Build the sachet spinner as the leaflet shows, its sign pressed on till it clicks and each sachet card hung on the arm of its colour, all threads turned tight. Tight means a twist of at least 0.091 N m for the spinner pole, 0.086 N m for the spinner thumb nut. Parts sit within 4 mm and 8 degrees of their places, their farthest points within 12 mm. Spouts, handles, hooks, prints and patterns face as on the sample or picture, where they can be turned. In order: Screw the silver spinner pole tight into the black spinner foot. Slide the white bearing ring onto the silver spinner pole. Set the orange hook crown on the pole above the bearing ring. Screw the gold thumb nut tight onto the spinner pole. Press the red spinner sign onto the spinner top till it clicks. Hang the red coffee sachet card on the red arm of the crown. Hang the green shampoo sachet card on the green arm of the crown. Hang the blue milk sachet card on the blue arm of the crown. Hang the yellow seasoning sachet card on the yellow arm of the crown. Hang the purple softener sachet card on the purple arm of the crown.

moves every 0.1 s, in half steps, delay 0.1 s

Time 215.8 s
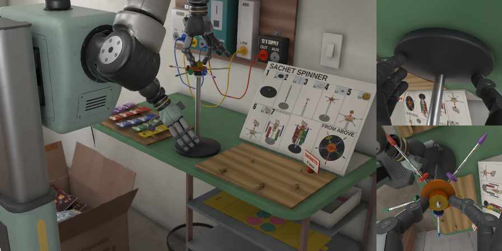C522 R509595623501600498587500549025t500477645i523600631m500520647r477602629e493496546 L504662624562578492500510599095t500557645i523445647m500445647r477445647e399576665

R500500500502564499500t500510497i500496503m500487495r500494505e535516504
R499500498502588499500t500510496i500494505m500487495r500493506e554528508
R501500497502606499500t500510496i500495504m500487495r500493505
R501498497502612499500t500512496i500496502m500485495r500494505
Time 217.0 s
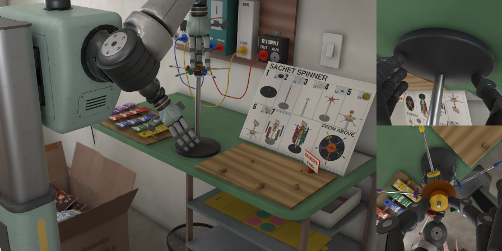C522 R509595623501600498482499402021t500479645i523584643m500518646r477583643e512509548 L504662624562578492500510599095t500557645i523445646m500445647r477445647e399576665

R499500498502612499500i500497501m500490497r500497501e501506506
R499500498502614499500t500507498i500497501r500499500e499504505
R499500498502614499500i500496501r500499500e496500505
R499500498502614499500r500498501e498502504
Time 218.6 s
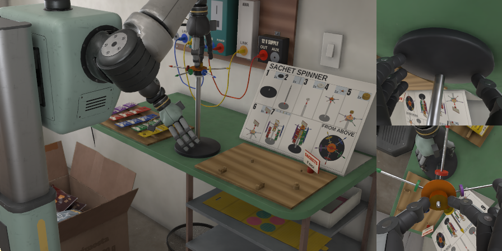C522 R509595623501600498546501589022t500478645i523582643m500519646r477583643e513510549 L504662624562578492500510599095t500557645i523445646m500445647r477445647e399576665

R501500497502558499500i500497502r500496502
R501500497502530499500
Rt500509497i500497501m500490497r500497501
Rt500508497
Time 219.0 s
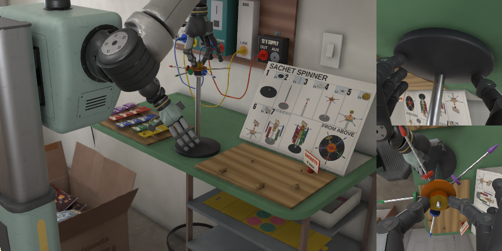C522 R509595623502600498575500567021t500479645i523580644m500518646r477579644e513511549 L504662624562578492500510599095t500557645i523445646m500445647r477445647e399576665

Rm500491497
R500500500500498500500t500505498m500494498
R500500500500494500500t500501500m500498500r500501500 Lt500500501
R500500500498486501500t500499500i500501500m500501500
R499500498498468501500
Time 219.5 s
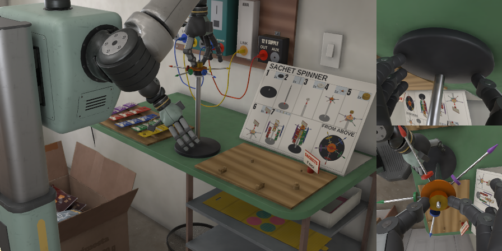C522 R509595623502600498572500569023t500478645i523578645m500519646r477578645e513511550 L504662624562578492500510599095t500557645i523445646m500445647r477445647e399576665

R499500498500446500500t500499500m500501500e486488497
R499500498498416501500m500501500
R501498497498394501500t500496500m500504500
R500498500498386501500m500504500e476476496
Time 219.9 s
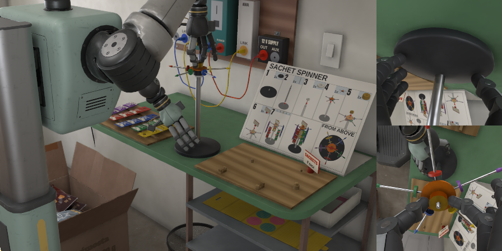C522 R509595623502600498529502596026t500476645i523579645m500520646r477579645e510507548 L504662624562578492500510599095t500557645i523445646m500445647r477445647e399576665

R500498500498386501500t500496500
R499498498497386502500t500498500i500503499r500503499
R498500497497386502500i500513493m500501500r500513493e470480497
R501500497498384501500t500501500i500516490m500501500r500516490
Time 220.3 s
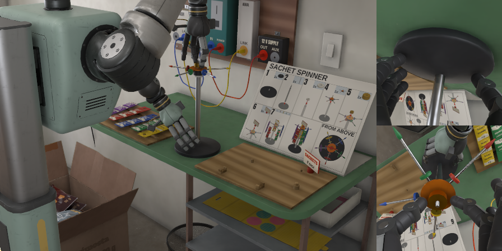C522 R509595623502600498446503584033t500473645i523581644m500524646r477581644e503502547 L504662624562578492500510599095t500557645i523445646m500445647r477445647e399576665

R501498497498384501500i500516489r500516489
R501498497497386502500r500511491e468482498
R501498497498386504500i500508494r500508494
R499500498499388503500i500505496r500505496e487494501 Lt500500499
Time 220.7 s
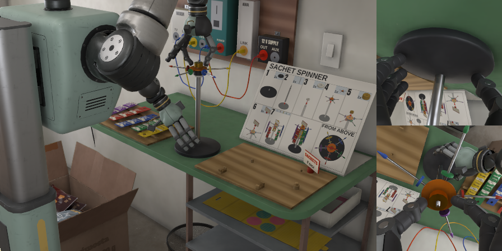C522 R509595623502600498401502512033t500473645i523598633m500525646r477598633e497497546 L504662624562578492500510599095t500557645i523445646m500445647r477445647e399576665

R501500497498390501500e498502501
R501500497498392501500r500501499e499502503
R501500497498392501500e501502502
R501498497498392501500e502502503
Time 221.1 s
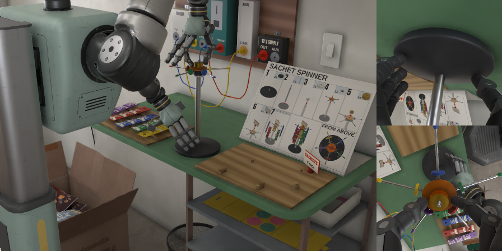C522 R509595623501600498425500434033t500473645i523602630m500525646r477602630e496497546 L504662624562578492500511599095t500557644i523445646m500445647r477445647e399576665

R501498497498392501500e503504505 Lt500500501i500499500
R502500499498390501500e502504503
R502500499498390501500e500504504
R501498497498388501500e498502504
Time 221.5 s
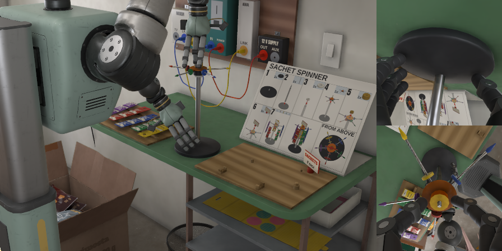C522 R509595623501600498497498400033t500473645i523602630m500525646r477602630e497497546 L504662624562578492500510599095t500558644i523444646m500445647r477445647e399576665

R501498497498390501500e500502504
R500500500498392501500e501504506 Li500501500
R500500500498392501500e501504506 Lt500499501
R501500497497390502500e500504504
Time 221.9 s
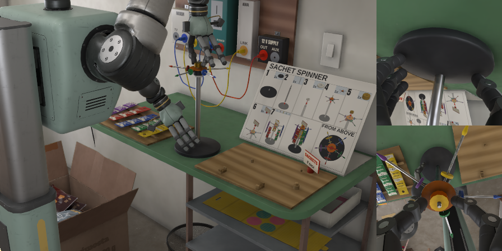C522 R509595623501600498573498431033t500473645i523602630m500525646r477602630e496497546 L504662624562578492500510599095t500557645i523444646m500445647r477445647e399576665

R501500497497390502500e500504504
R500500500498390501500e502504503
R500498500498390501500
R502498499498400501500
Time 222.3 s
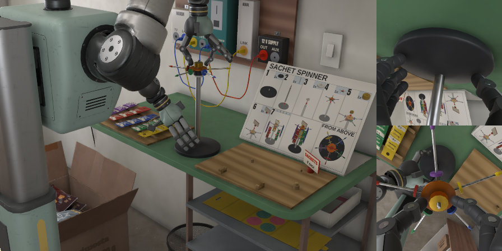C522 R509595623501600498600499508033t500473645i523602630m500525646r477602630e495497546 L504662624562578492500510599095t500557645i523445646m500445647r477445647e399576665

R501498497498422501500
R499498498498448501500
R501500497500476500500
hold
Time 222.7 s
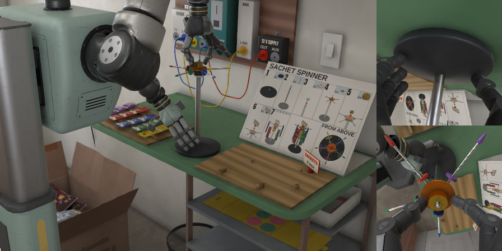C522 R509595623502600498583500556033t500473645i523602630m500525646r477602630e492495547 L504662624562578492500510599095t500557645i523445646m500445647r477445647e399576665

hold
hold
R499500498500504500500t500504500m500498501
R499500498500510500500t500506500m500496501
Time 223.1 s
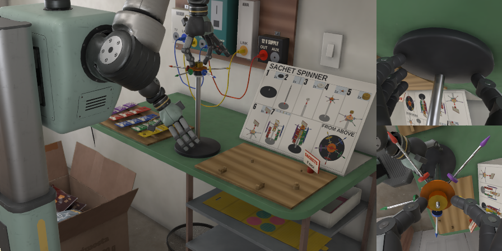C522 R509595623502600498583500556033t500474645i523602630m500525646r477602630e492495546 L504662624562578492500510599095t500557645i523445646m500445647r477445647e399576665

R501498497500514500500m500495500
R501498497500518500500t500502499m500497499
R502500499502536499500t500505498i500499501m500493497r500498502
R502500499502558499500t500508497i500495504m500489496r500494505e534516503
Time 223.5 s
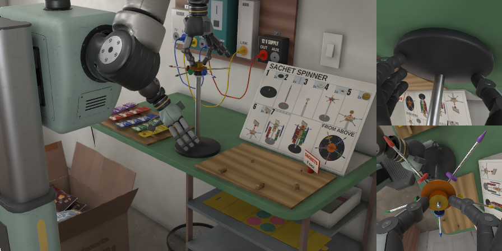C522 R509595623502600498589500545025t500477645i523602630m500520646r477602630e493496546 L504662624562578492500510599095t500557645i523445646m500445647r477445647e399576665

R501500497503584501500t500508497i500492506m500489496e556530504
R501498497503604501500t500510497m500488496r500494505 Lt500500501
R501498497502610499500t500511496i500494505m500486495r500494505
R499498498501612497500i500493504m500485494r500493505
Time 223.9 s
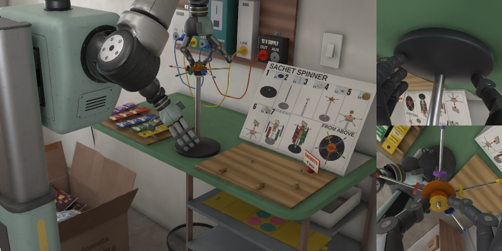C522 R509595623501600498598499479022t500479644i523595635m500518645r477596635e503501547 L504662624562578492500510599095t500557645i523445646m500445647r477445647e399576665

R499498498501612497500t500513496i500493504m500484494r500493505 Lt500499500
R499500498502614499500i500493504 Lt500500499
R499500498503612498500t500512496i500493504m500483494r500495503
R498498497503614498500i500493504r500497502
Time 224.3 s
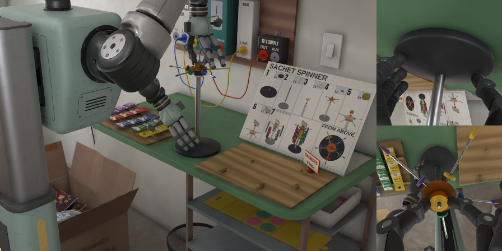C522 R509595623501600498548498412021t500480644i523587640m500519645r477589640e509506548 L504662624562578492500510599095t500557645i523445646m500445647r477445647e399576665

R498498497502614499500t500511496i500493504m500484494r500497501
R499500498502614499500e511518510 Lt500500501i500499501
R499500498502612499500t500510497i500496502r500498501e502508508 Li500499500
R499498498502612499500m500485495r500495502e499502505
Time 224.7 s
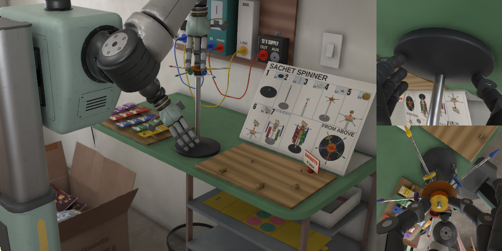C522 R509595623501600498465499406021t500480644i523580645m500519646r477585642e512510549 L504662624562578492500511599095t500558644i523445647m500445647r477445647e399576665

R499500498502614499500e498500504
R497500499503612498500e495498503
R498500501503612498500m500486495r500496502e495500503 Lt500499501
R500500500502612499500t500510497e499504505
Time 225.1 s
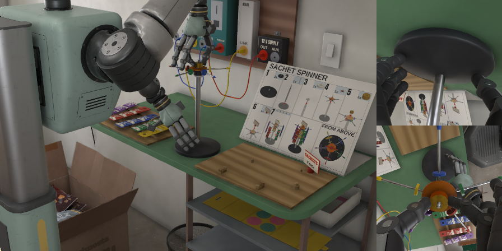C522 R509595623501600498406501465021t500479645i523578645m500518646r477580644e512509549 L504662624562578492500510599095t500558645i523444646m500445647r477445647e399576665

R500500500502614499500t500509497m500487496e499504505
R500500500502612499500m500488496e498502504
R500500500503614498500e499504505
R501500502503614498500e499504505
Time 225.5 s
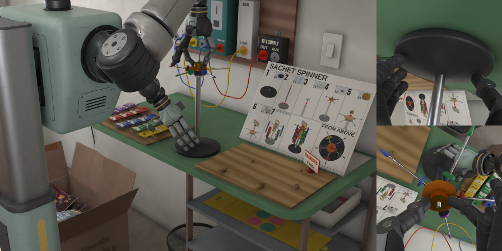C522 R509595623501600498412502548021t500479645i523578645m500518646r477577645e512509549 L504662624562578492500510599095t500557645i523444646m500445647r477445647e399576665

R500500500502614499500t500509497m500489496e498500504 Lt500499500
R502500499502612499500e499502505
R502500499502612499500e500504504
R502500499502614499500e498502504
